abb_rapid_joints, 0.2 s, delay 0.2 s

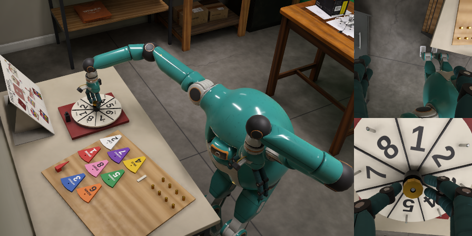R joints 38 107 -42 65 114 -76 64, 362 -704 87, -1 -1 -100, 2 -100 1, 35, tips 0 -27 146, 12 25 146, -12 26 147. L joints 158 93 -92 108 -48 115 -35, 330 291 411, 0 0 -100, 0 -100 0, 126, tips 0 75 145, 12 -74 147, -12 -74 147. Torso joints 434. Base. Camera 1051 797 1426, -48 -58 -67, -79 62 3
T_ROB_R: MoveAbsJ [37.7,106.6,-41.5,64.9,114.1,-76.2,63.5], vmax, fine, tool0;
T_ROB_R: g_MoveTo 34.9;
T_ROB_R: Set_thumb [0.0,-26.5,145.6];
T_ROB_R: Set_index [11.5,25.4,146.5];
T_ROB_R: Set_middle [-11.5,25.6,146.6];
T_ROB_L: MoveAbsJ [157.6,92.5,-92.1,107.9,-47.6,115.0,-35.1], vmax, fine, tool0;
T_ROB_L: g_MoveTo 126.1;
T_ROB_L: Set_thumb [0.0,75.1,145.4];
T_ROB_L: Set_index [11.5,-74.0,146.6];
T_ROB_L: Set_middle [-11.5,-74.0,146.6];
Set_torso [434.1];
Set_base [0.0,0.0,0.0];

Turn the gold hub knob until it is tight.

T_ROB_R: MoveAbsJ [43.6,107.0,-47.8,64.9,114.8,-76.0,10.2], vmax, fine, tool0;
T_ROB_R: g_MoveTo 35.6;
T_ROB_R: Set_thumb [0.0,-26.6,145.6];
T_ROB_R: Set_index [11.5,25.5,146.4];
T_ROB_R: Set_middle [-11.5,25.7,146.6];
T_ROB_L: MoveAbsJ [157.7,92.5,-92.0,107.9,-47.6,115.1,-35.0], vmax, fine, tool0;
